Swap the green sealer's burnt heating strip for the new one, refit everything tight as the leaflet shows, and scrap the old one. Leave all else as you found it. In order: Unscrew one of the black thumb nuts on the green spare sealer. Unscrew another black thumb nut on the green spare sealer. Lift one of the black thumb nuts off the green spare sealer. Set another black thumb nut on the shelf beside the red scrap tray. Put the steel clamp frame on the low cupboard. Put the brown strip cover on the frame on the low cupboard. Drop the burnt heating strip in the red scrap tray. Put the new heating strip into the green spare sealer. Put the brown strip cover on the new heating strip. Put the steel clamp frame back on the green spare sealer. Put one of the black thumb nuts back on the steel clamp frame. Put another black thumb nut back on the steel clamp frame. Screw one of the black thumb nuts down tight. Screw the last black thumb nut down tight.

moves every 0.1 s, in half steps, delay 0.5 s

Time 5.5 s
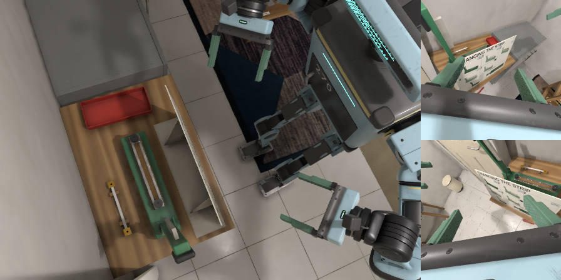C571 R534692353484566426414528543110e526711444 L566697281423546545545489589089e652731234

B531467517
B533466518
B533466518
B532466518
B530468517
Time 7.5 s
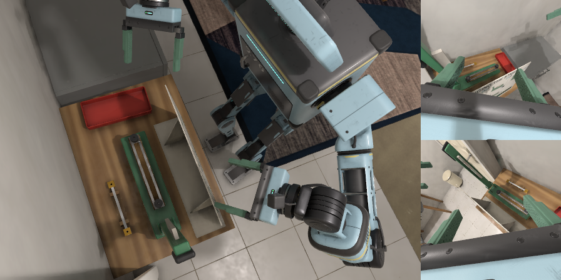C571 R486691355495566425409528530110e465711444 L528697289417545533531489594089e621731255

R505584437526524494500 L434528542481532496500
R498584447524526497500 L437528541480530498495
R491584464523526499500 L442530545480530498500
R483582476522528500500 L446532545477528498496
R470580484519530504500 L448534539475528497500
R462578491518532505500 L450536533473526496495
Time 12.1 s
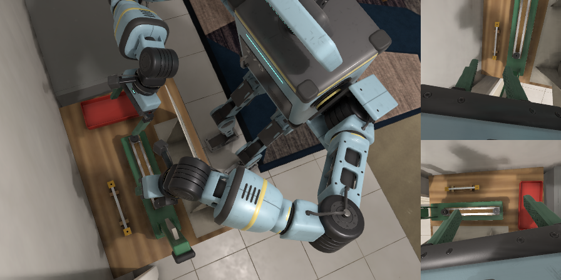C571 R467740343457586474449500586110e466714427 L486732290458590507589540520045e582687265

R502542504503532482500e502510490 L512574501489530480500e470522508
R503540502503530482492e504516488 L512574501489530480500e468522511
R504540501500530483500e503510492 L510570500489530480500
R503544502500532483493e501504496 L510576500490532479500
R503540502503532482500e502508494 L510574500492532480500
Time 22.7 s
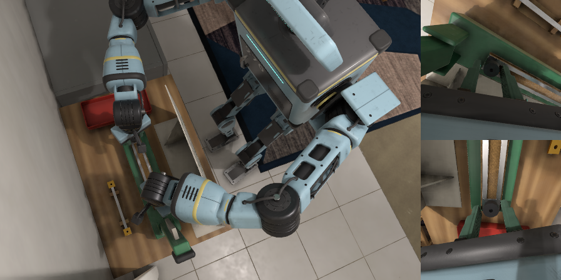C571 R470792344500600500415500448036e469730421 L492791291500600500447501584035e560706275

R500500500502612501500 L500500500501614498500
R500500500503612500500 L500500500501612498500e501504498
R500500500501612498500 L500500500501612498500
R500500500500612500500 L500500500502612497500
R500502500502612501500 L500502500501612496500
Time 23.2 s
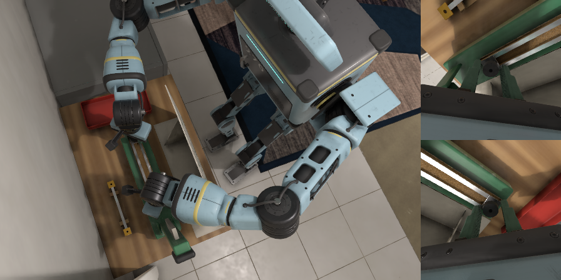C571 R470792344500600500412500548036e469732421 L492791291500600500546500589035e561709274

R501500498500612500500 L500500500501612498500
R500500500500612500500 L500500500501612498500
R500500500501612498500 L500500500501612498500e500500500
R500500500501586498500 L499500502501586498500
R500500500500542500500 L499500502501542498500
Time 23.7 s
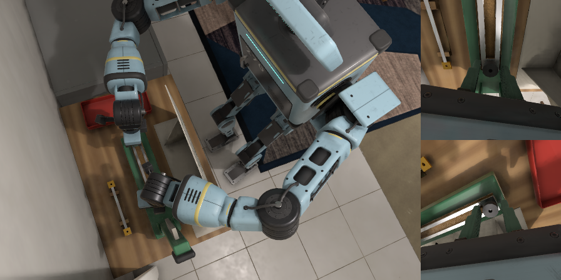C571 R470792345500600500497500600036e470736421 L492791291501600500600499504035e562711273

hold
hold
R500500500500500500464 L500500500500500500464
hold
hold
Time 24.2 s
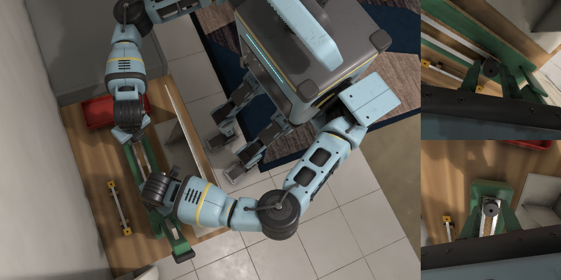C571 R470792344500600500577500564036e471739421 L492791291500600500565500424035e562712273

L500500500
R500500500500474500500 L500500500499474502500
R500500500500430500500 L500500500499430502500
R500500500500398500500e493480500 L500500500499398502500
R500500500500390500500 L500500500499390502500
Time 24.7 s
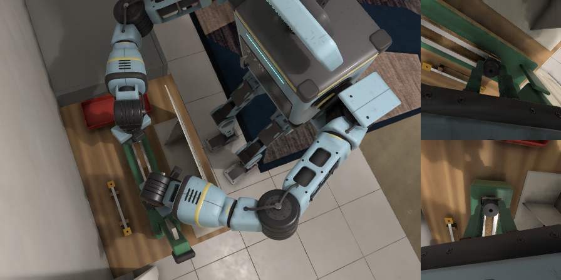C571 R470792344500600500578500563026e471740421 L492792291501600500564499423025e562712273

R500500500499388502500 L500500500498388503500e499490502
R500502500499388502500 L500500500498388503500
R500502500499388502500 L500500500498388503500
R500502500497388500500 L501500498498388503500e499488502
R500502500498388499500 L501500498498388503500
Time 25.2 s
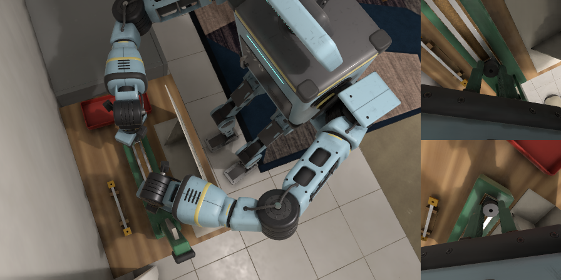C571 R470792344500600500534500594026e471737421 L492792291501600500595499468025e562712273

R500502500498388499500 L501500498498388503500
R500502500497388500500 L501500498498388503500
R500502500497388500500 L503500500496388502500e498486503
R500502500498388499500 L503500500497388500500
R500502500498388499500 L503500500497388500500
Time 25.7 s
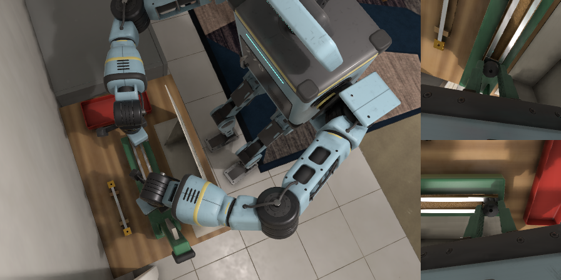C571 R470792344500600501436499577026e470734421 L492792291501600500576499565025e561710274

R500502500498388499500 L503500500496388502500e497484505
R500502500498388499500 L503500500496388502500
R500502500498412499510 L503500500497414500510
R500502500500456500500 L503500500498458499500
hold
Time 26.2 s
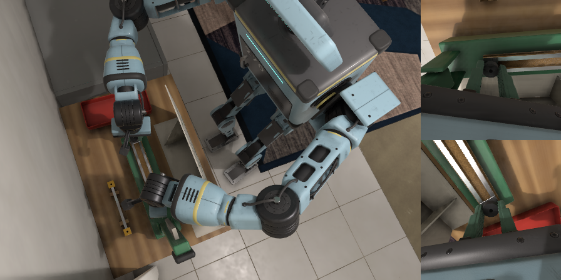C571 R470792344500600500401500483026e469731421 L492792291500600501481499598025e560708274

L500498500500498500500
R500500500500526500500 L500500500500524500500
R500500500500570500500 L500500500501570498500
R500500500500602500500 L500502500502602497500
R500500500500610500500 L498500499501610498500e501506498
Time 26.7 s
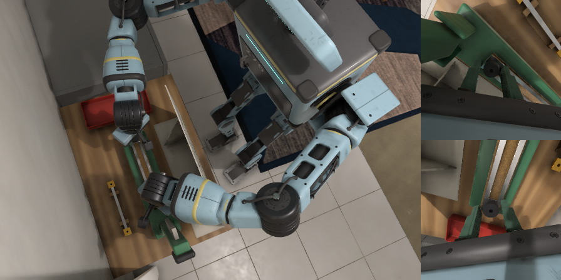C571 R470792344500600501437500422036e469730421 L492792291500600500422500562035e560705275

R500500500500610500500 L500500500501612498500
R500500500501612498500 L499500502501612498500
R500500500501612498500e500504500 L502502501501612498500
R500500500502612501500 L500500500501612498500
R500500500502612501500 L500500500501612498500
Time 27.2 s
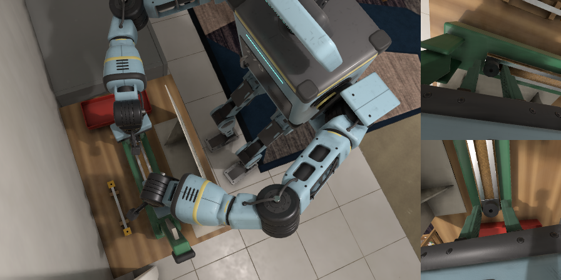C571 R470792344500600500406500467036e469731421 L492791291501600500465500594035e560707274

R500500500501612498500 L500500500501612498500
R500500500501612498500 L500500500501612498500e500504500
R500500500500612500500 L500500500502612497500
R500500500500612500500 L499500502501612498500
R499502502503612500500 L500502500501610498500
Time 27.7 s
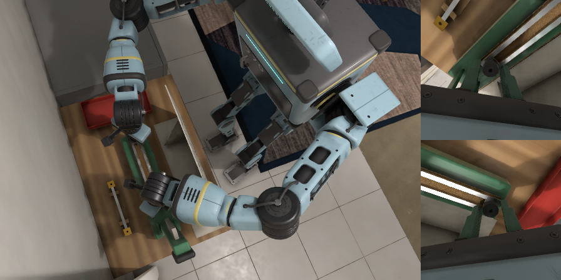C571 R470792344500600500424500565036e469732421 L492791291500600500564500577035e561709273

R500500500503612500500 L500500500500612497500
R501500498500612500500 L500500500501612498500
R500500500500586500500 L499502502501586498500
R500500500500542500500 L500500500501542498500
L500500500500512500500
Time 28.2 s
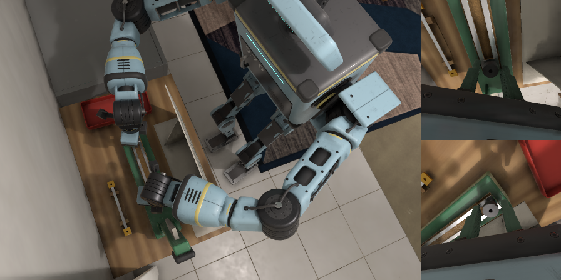C571 R470792344500600500518500598036e470736422 L492791291500600500599500484035e562711273

hold
R500500500500500500464 L500500500500500500464
Le496492502
L500500500
hold
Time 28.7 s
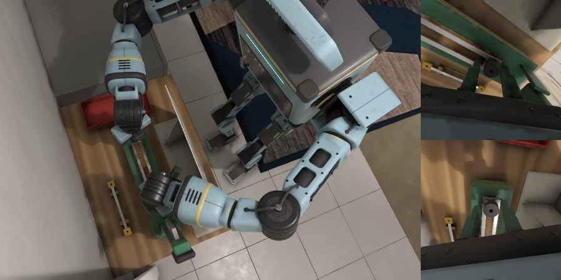C571 R470792344500600500578500563036e471739421 L492791291500600500564500423035e562713272

R500500500500474500500 L500500500500474500500
R500500500500430500500 L500500500499430502500
R500500500500400500500 L500500500499400502500
R500500500500390500500 L500500500499390502500
R500500500499388502500 L500500500499388502500e498488503
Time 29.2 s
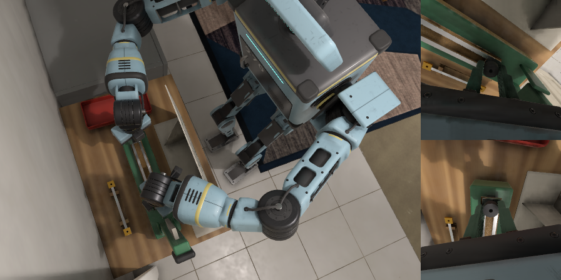C571 R470792344500600500578500563026e471739421 L492791291500600500564500423025e562712273

R500500500499388502500 L500500500498388503500
R500500500497388500500 L500500500498388503500
R500500500498388499500 L501500498498388503500
R500500500498388499500 L501500498498388503500
R500500500497388500500 L501500498498388503500e499486502
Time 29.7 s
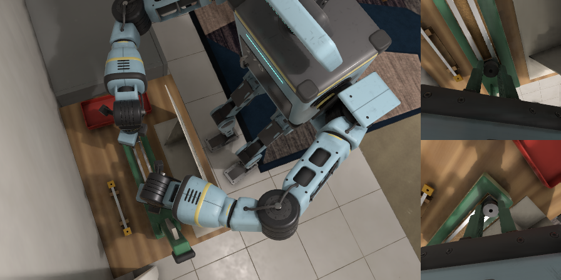C571 R470792344500600500514500599026e470737421 L492791291501600500599499488025e562712273

R500500500497388500500 L501500498496388502500
R500500500498388499500e497484500 L503500500497388500500
R500500500500388500500 L503500500497388500500
R500500500498388499500 L503500500496388502500
R500500500498388499500 L503500500496388502500e497482505
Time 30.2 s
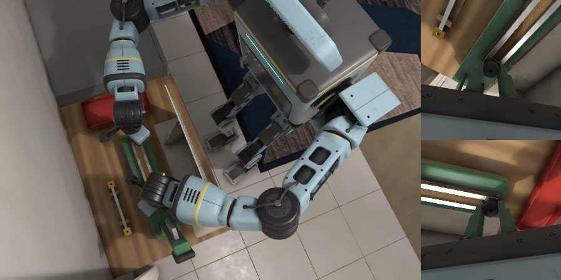C571 R470792344500600501421499562026e470734421 L492791291500600500561499580025e561710273

R500500500500388500500 L503500500497388500500
R500500500500414500500 L503500500497414500500
R500502500500458500500 L503500500498458499500
L503500500498488499500
hold
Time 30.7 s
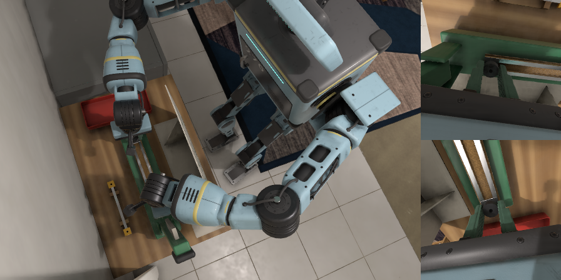C571 R470792344500600500407500463026e469730421 L492791291500600500461500592025e561707274

hold
R500502500500500500511 L502500501498500499511
hold
hold
hold
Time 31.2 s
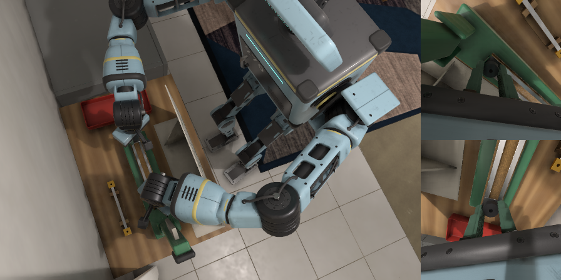C571 R470792344500600501437501423026e469729420 L492791291500600500422500562025e560705275

R500498500500526500500 L501500498501526498500
R500498500500570500500 L501500498501570498500
R500500500500600500500 L500500500501602498500
R500500500500610500500 L499500502501610498500
R499500502500612500500 L500500500501612498500
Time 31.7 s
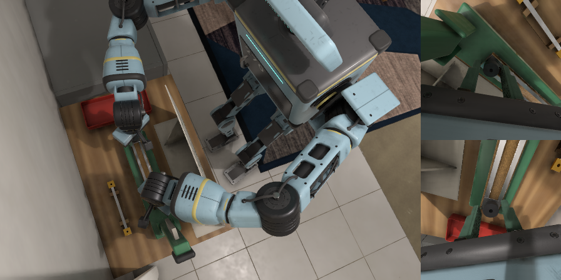C571 R470792344500600501437501423037e469729420 L492791291500600500421500562036e560705275

R499502502502612501500 L500500500501612498500e501506498
R500500500503612500500 L500500500501612498500
R501500498501612498500 L497500500501612498500
R500502500500612500500 L500502500502612497500
R500500500500612500500e499504502 L500500500502612497500
